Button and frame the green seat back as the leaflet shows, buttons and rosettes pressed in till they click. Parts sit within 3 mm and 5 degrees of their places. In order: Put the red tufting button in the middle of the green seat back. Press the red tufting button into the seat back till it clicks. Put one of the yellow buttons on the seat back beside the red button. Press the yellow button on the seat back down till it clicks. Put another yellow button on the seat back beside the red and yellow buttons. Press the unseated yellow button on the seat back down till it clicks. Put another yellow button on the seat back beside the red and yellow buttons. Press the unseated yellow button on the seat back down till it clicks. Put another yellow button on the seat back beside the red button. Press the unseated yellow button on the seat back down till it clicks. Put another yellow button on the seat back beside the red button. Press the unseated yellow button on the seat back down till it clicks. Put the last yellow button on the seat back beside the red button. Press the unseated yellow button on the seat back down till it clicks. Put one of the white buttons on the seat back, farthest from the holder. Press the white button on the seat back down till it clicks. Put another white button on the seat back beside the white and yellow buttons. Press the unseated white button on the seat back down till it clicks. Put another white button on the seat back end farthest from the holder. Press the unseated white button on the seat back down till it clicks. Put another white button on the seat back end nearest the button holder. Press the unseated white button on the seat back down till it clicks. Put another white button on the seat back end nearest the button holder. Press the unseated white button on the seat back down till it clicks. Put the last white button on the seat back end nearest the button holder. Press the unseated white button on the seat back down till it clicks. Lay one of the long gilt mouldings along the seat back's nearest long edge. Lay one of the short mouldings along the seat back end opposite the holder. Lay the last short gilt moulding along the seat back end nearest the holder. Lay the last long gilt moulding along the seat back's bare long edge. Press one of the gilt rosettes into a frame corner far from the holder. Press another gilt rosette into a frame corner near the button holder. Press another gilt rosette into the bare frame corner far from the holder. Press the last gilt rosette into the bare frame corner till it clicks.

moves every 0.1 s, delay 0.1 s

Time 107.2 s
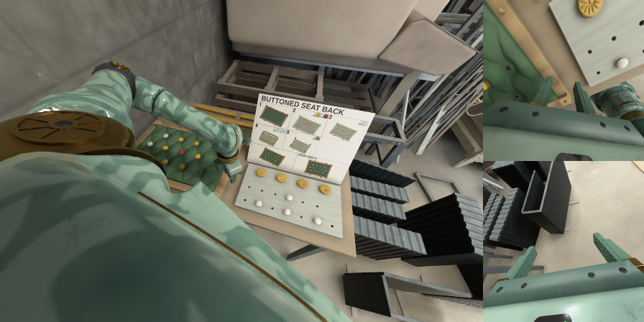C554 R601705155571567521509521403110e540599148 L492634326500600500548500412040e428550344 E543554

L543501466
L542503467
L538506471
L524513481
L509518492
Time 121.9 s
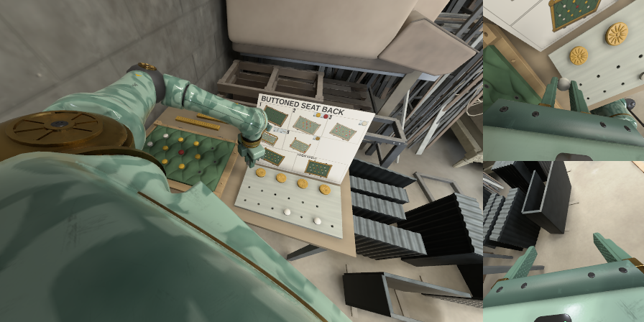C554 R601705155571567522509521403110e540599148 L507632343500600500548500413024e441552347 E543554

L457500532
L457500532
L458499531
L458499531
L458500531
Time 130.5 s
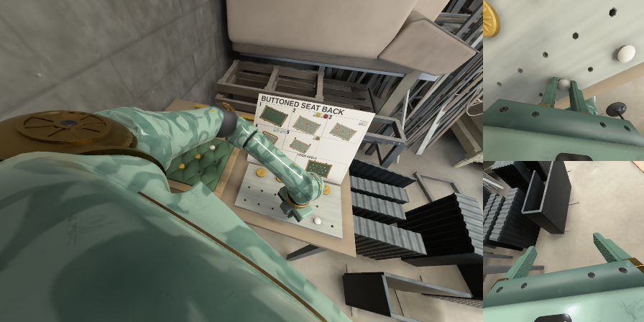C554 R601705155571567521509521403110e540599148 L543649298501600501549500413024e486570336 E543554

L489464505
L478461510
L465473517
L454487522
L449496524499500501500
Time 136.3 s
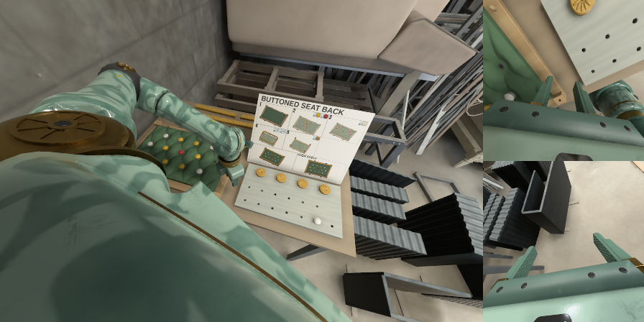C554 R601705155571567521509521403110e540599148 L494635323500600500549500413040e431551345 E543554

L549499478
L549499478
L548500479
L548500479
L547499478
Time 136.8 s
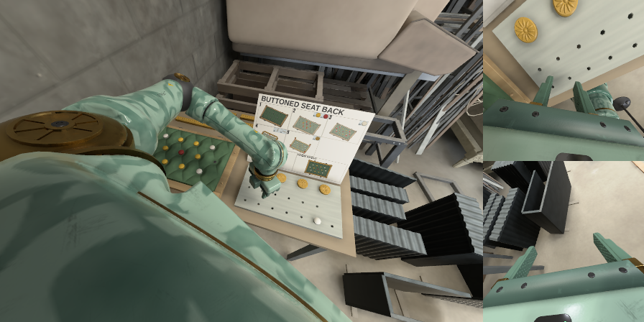C554 R601705155571567521509521403110e540599148 L523635310500600500549500413040e467559346 E543554

L548499478
L548500479
L548500479
L548499479
L547500479
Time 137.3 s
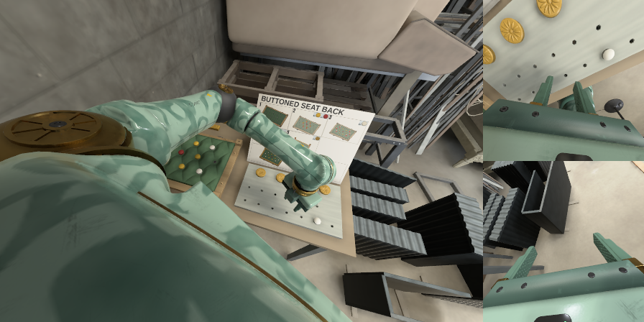C554 R601705155571567521509521403110e540599148 L547635299500600500549500413040e489561339 E543554

L546504480
L541508482
L525514488
L510518496
L501513501
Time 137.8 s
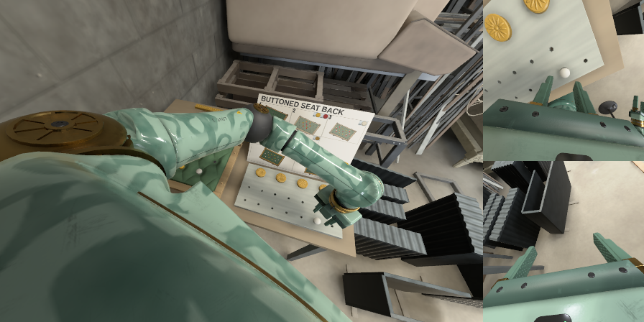C554 R600705155571567521509521403110e539600148 L569638289499600500549500413040e508564324 E543554

hold
hold
L500500500
hold
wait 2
L500510500501500500500
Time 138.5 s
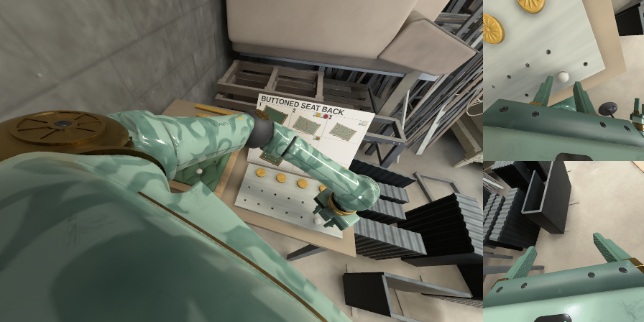C554 R601705155571567521509521403110e540600148 L570641289500600500549499413040e508566322 E543554

L500520500502500500500
L500521500
L500515500
L500508500
L500503500
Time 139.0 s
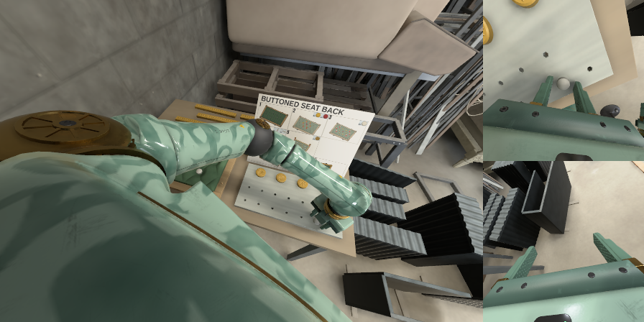C554 R601705155571567521509521403110e540599148 L570649289500600501549501413040e508571319 E543554

hold
L500500500500500500460
hold
hold
hold
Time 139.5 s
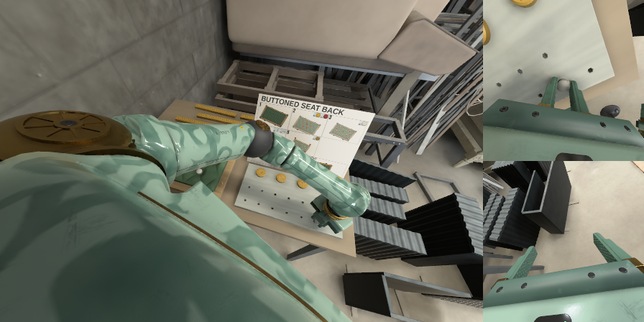C554 R601705155571567521509521403110e540600148 L570650289500600501549501413024e508571319 E543554

L499498500
L499488500
L499475501
L492464506
L482461511500500500500
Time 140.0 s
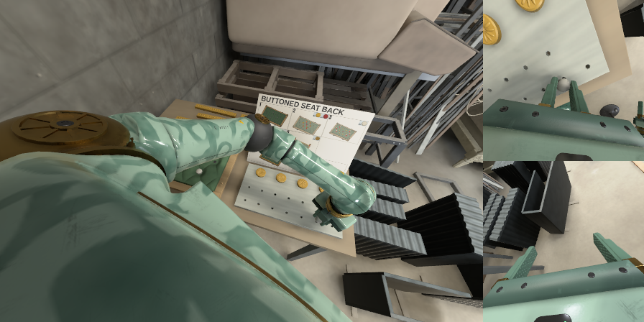C554 R601705155571567521509521403110e540599148 L569643290501600501549501413024e508568321 E543554

L469472520
L459486526
L454495529
L453499531499500501500
L453501530
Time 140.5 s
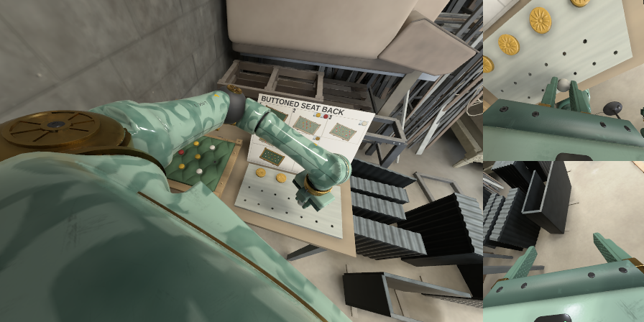C554 R601705155571567522509521403110e540600148 L550632302501600501548501413024e492560338 E543554

L452501530
L452500530
L453500530
L454500530
L454500530
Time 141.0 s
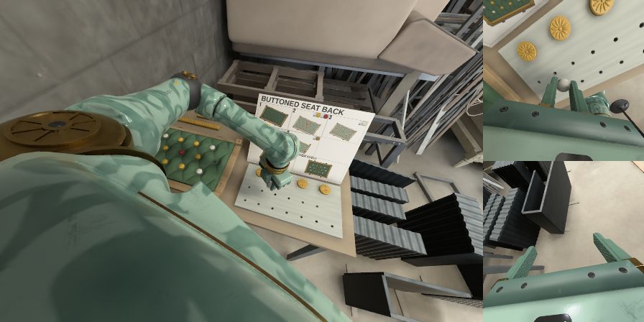C554 R601705155571567522509521403110e540599148 L525632319501600501548500413024e464557347 E543554

L454500530
L454500529
L454499529
L453499530499500501500
L454500529
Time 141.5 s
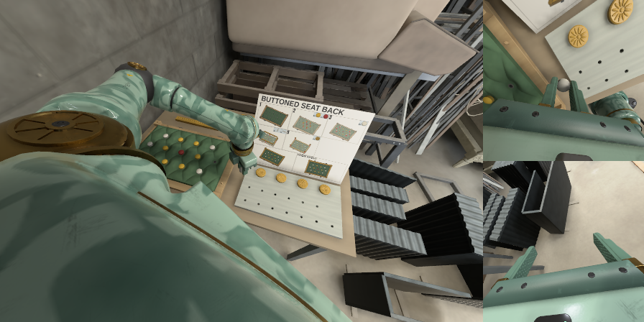C554 R601705155571567522509521403110e540600148 L499632335501600500548500413024e435551346 E543554

L455500529
L455500529
L457499527
L466499522
L478500515
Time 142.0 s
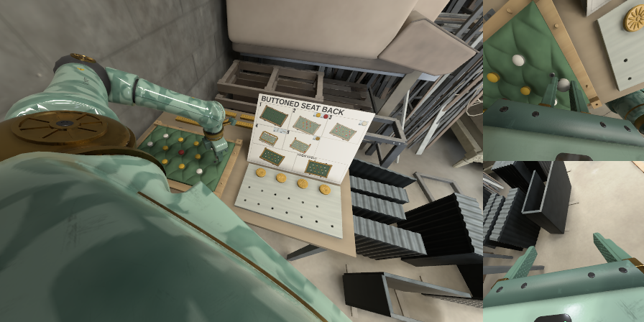C554 R601705155571567522509521403110e540600148 L476632351501600499549499413024e414543338 E543554

L489500507
hold
hold
L500500500
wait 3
L501510500
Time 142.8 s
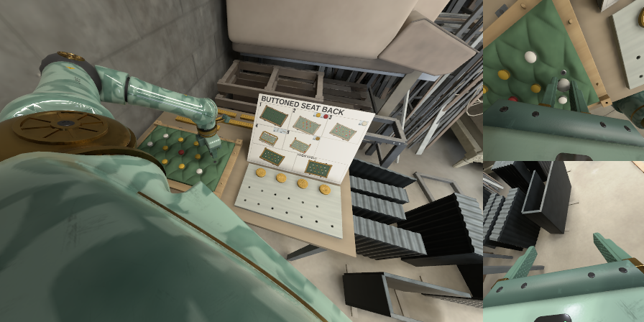C554 R601705155571567521509521403110e540599148 L471632354500600500548499413024e410542336 E543554

L501521501
L501523501
L500519500
L500514500
L500509500500500500510
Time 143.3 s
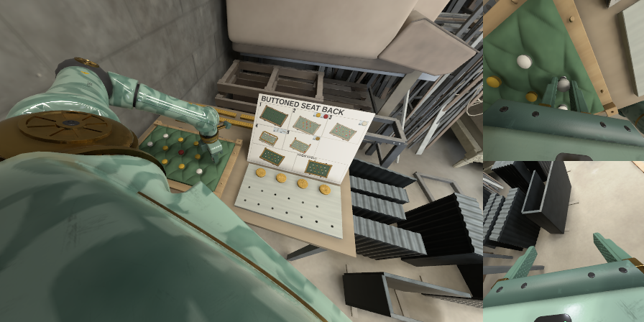C554 R601705155571567521509521403110e540599148 L471641354500600499549499413024e414545337 E543554

L500504500500500500508
L500501500
hold
L500500499
L500495499
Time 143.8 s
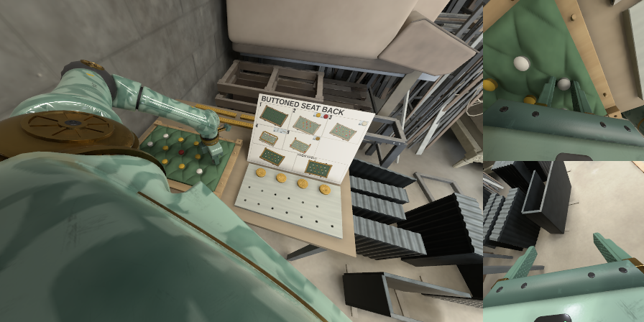C554 R601705155571567521509521403110e540600148 L472644354500600499549499413031e415546338 E543554

L499489499500500500469
L499491499
hold
L500499500
L500500501
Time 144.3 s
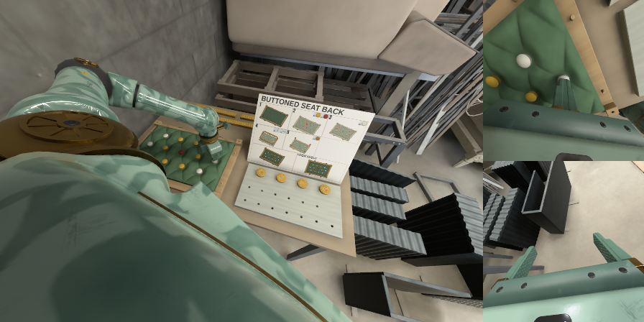C554 R601705155571567521509521403110e540600148 L471641354500600499549499413000e413545337 E543554

L500504500
L500509499
L500511500
L500512500
L500513500
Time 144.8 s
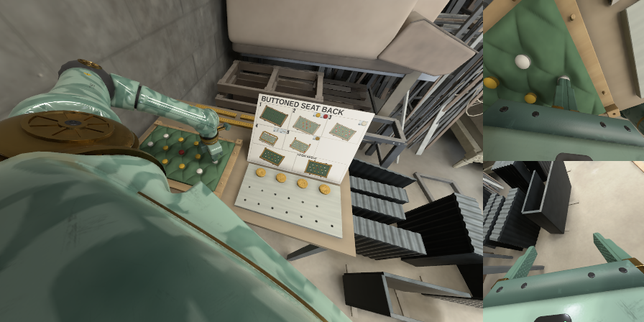C554 R601706155571567522509522403110e540600149 L471643355500600500549500413000e414546338 E543554

hold
hold
L500501500
L500490502500501500510
L503479508500504500509
L506475514500508500514
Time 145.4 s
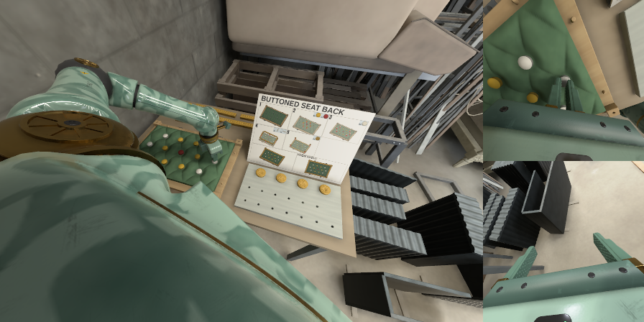C554 R601705154571567521509521403110e540599148 L471640354500600500547500412010e413545337 E543554

L509481523500513500500e508495506
L512489529500516500517
L513493532500517500500
L513494532500518500507
L513493532500518500500
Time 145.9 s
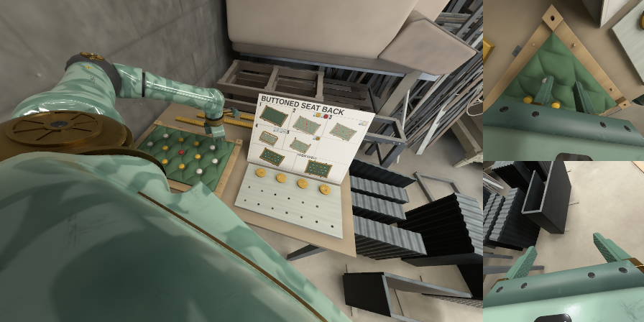C554 R601705155571567521509521403110e540599148 L478632371500600499518499402047e420544341 E543554

L513493532500518500500
L513494532500518500500
L512494532501517500500
L512493531501517500500
L512493529500516499500
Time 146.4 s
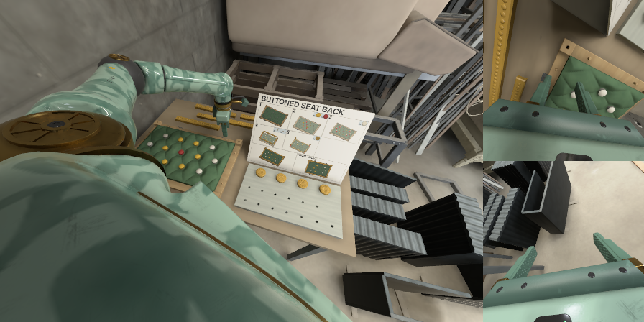C554 R601705155571567521509521403110e540599148 L484629387500600499489499401047e430546345 E543554

L509495523500512500500
L506497516501509500500
L503498508
hold
hold
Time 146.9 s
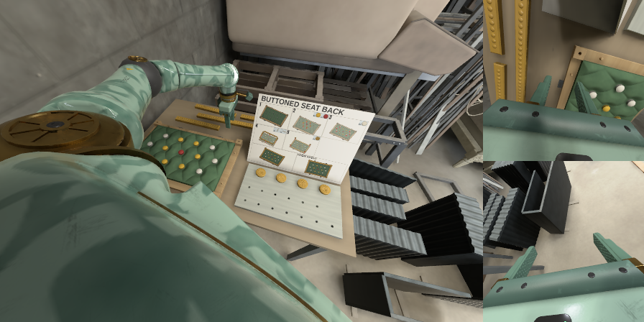C554 R601705155571567521509521403110e540599148 L488627396500600499471499404047e439548348 E543554

hold
B502501500
B507505499
B514510499
B521515498
B526518498
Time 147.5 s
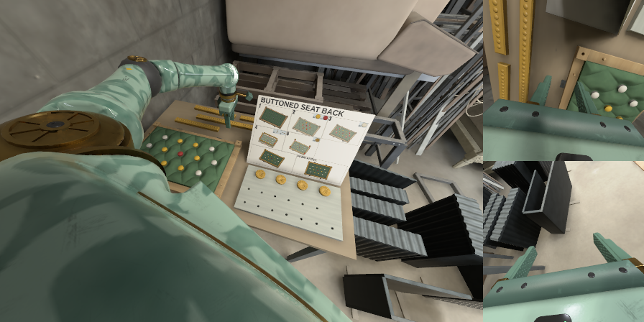C554 R601705155571567522509522403110e540600149 L488626396500600500472500404047e439548349 E543554

B530520497
B530520497
B529519497
B526518498
B520514499
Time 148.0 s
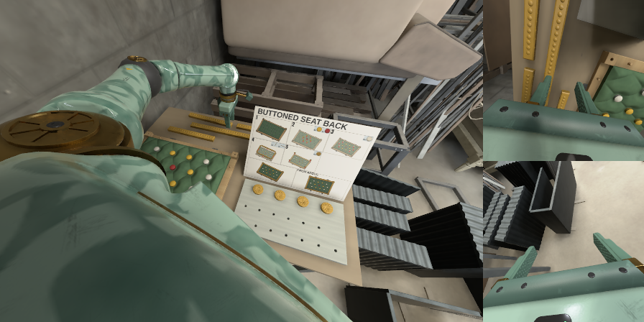C554 R601705155571567521509521403110e540599148 L488627396500600499472499404047e439548348 E543554

B513509499
B507504499
hold
hold
hold
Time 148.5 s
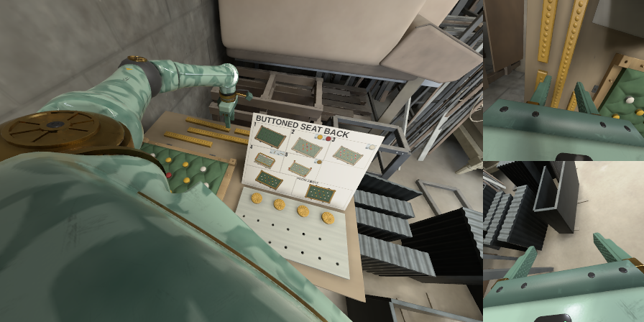C554 R601705155571567521509521403110e540599148 L488627396500600499472499404047e439548348 E543554

hold
hold
hold
L509499496
L517500494
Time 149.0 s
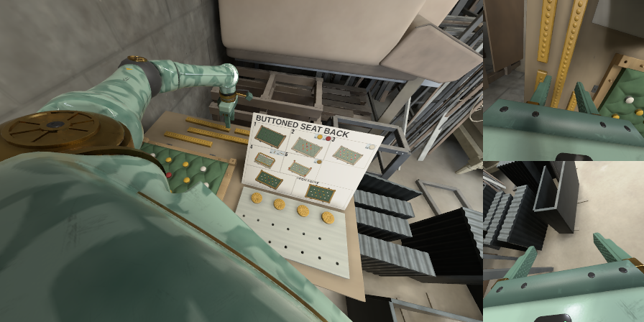C554 R601705155571567521509521403110e540599148 L488627396500600499472499404047e439548348 E543554

L519500493
L517500494
L510500496
hold
hold
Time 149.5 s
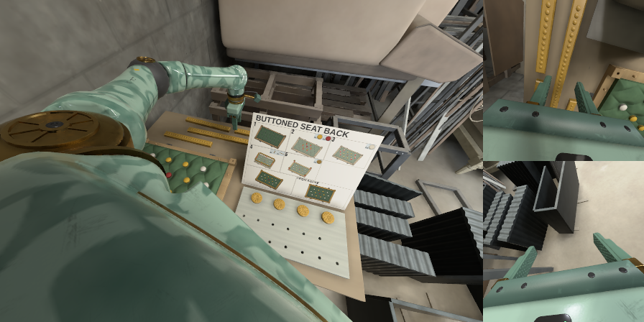C554 R601705155571567521509521403110e540599148 L496627393500600499472499404047e443549349 E543554

hold
hold
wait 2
L490508504
L478518507
L468528510500501500500
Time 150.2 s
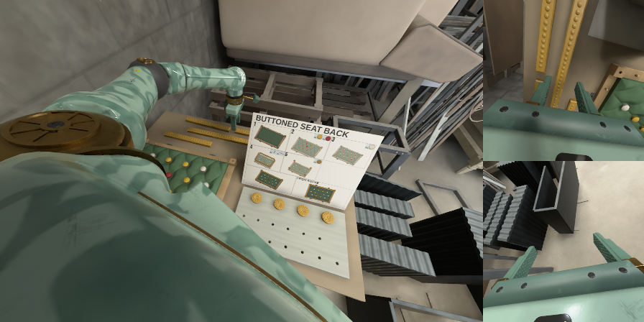C554 R601705155571567521509521403110e540599148 L493629394500600499472499404047e443550348 E543554

L466534511
L476537508
L489537503
L497530501
L500520500
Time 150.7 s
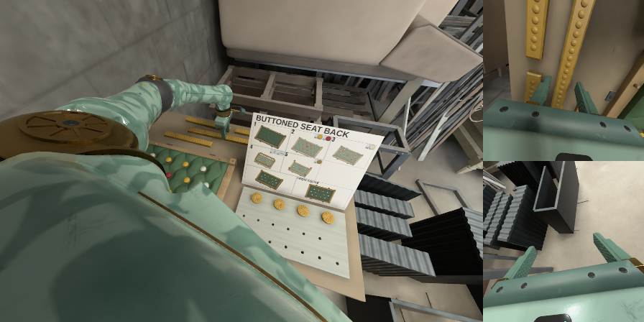C554 R601705155571567521509521403110e540599148 L481648397500600499471499404047e443558346 E543554

L500509500
hold
hold
L501500500500501500460
L501500500500501500460
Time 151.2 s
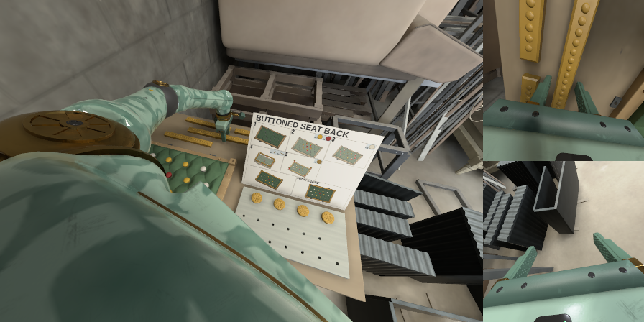C554 R601705155571567521509521403110e540599148 L481652398500600499471499404047e446562345 E543554

L500500500500500500462
hold
L500497500
L500488499
L499475499
L496462498e478475503
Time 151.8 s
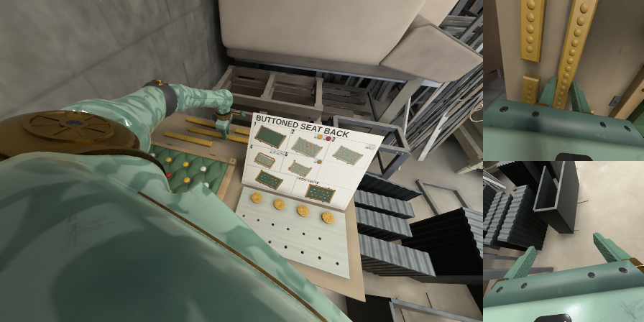C554 R601705155571567521509521403110e540599148 L481650398500600499470499404029e445560345 E543554

L491455495500500500500
L478464486
L464476479
L456489475
L454496473
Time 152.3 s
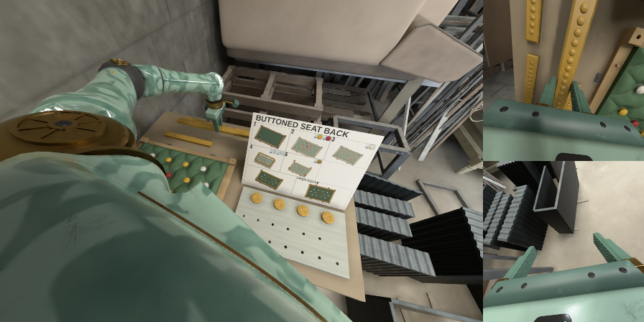C554 R601705155571567521509521403110e540599148 L472632392500600500470500404029e426548344 E543554

L453499473
L453500473
L453500473
L457499475
L466499480
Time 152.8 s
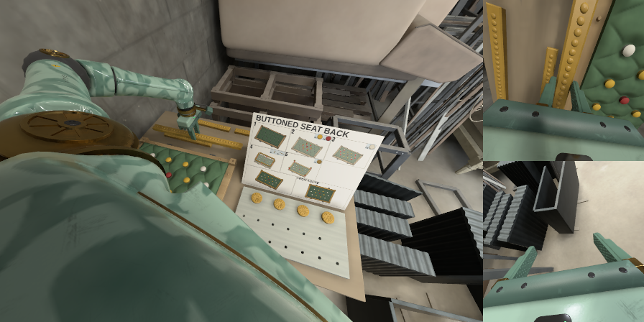C554 R601705155571567521509521403110e540599148 L447631378500600500470500404029e405539331 E543554

L476499486
L488500493
hold
hold
hold
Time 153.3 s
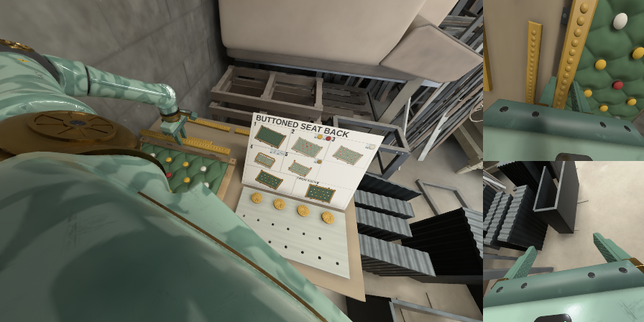C554 R601705155571567521509521403110e540599148 L436631372500600499470500404029e399534326 E543554

hold
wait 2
L496510501501500502500
L493521502501500503500
L494524502501500502500
L498520501
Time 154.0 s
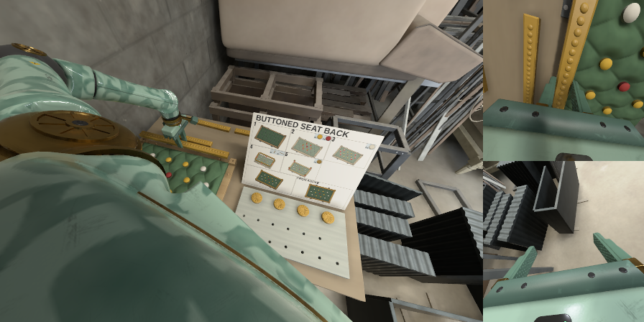C554 R601705155571567521509521403110e540599148 L434637372498600500471499404029e400535327 E543554

L501513499
L504507498
L505503498
L505502498
L503502499499500499500
